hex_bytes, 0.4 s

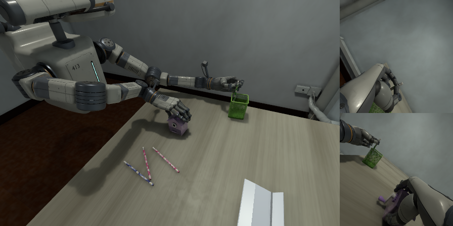R 18 496 561, 43 88 -22, 80 -48 -37, 67, tips 15 4 124, 21 78 126, 4 93 126, -12 92 122, -28 96 107. L 284 401 654, 23 -24 -94, -97 0 -24, 0, tips 17 -37 106, 19 -53 109, 7 -45 63, -10 -43 56, -22 -42 51. Camera 547, -4 64 77, 100 6 0

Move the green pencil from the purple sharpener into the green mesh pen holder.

80080080080080080074F80080080080080080080080080080080080080080080079A8067E0800800800FFB80080D80C800800800800800800800800800800800800
